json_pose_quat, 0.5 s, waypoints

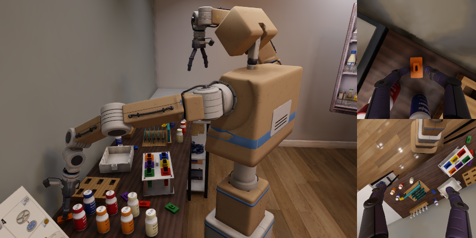R 380 -136 513, 2 0 -100, 0 100 0, 126, tips 0 -74 146, 0 74 147. L 431 631 39, 11 26 -96, 92 -40 0, 33, tips 0 25 146, 0 -24 147. Base. Camera -380 870 683, 63 -70 -35, -75 -67 -1
{"right": {"position": [0.380, -0.136, 0.513], "rotation": [0.011, 0.000, 1.000, 0.002], "gripper": 0.126, "thumb": [0.000, -0.074, 0.146], "index": [0.000, 0.074, 0.147]}, "left": {"position": [0.431, 0.631, 0.039], "rotation": [0.081, -0.827, -0.543, -0.121], "gripper": 0.033, "thumb": [0.000, 0.025, 0.146], "index": [0.000, -0.024, 0.147]}, "base": [0.000, 0.000, 0.000]}

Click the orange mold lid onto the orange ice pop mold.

{"left": {"position": [0.431, 0.631, 0.035], "rotation": [0.078, -0.829, -0.540, -0.124], "gripper": 0.021, "thumb": [0.000, 0.018, 0.144], "index": [0.000, -0.015, 0.144]}}
